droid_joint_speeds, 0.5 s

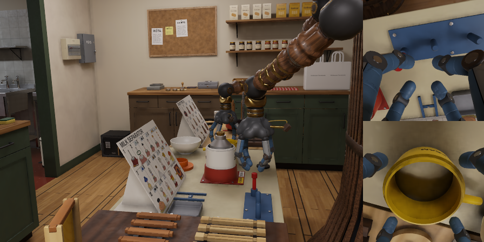R joints 67 48 -109 99 45 -83 67, 562 -268 854, -1 0 -100, 91 -41 -1, 148, tips 0 -83 179, 83 0 179, 0 84 179, -84 0 179. L joints 80 78 -133 127 52 -65 6, 396 364 932, -1 0 -100, -59 81 0, 46, tips 0 33 179, 33 0 179, 0 -33 179, -33 0 178. Torso joints 553. Base. Camera 382 1612 1337, 22 -96 -19, -98 -22 -3

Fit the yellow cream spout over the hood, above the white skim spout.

[-0.02, 0.00, -0.03, -0.04, 0.00, 0.05, 0.00, 0.26, 0.000, 0.006, 0.000, -0.005, 0.000, 0.000, 0.000, -0.005, 0.000, 0.005, 0.000, 0.000, 0.00, 0.00, 0.00, 0.00, 0.00, 0.00, 0.00, 0.76, 0.000, 0.000, 0.000, 0.000, 0.000, 0.000, 0.000, 0.000, 0.000, 0.000, 0.000, 0.000, 0.001, 0.000, 0.000, 0.000]
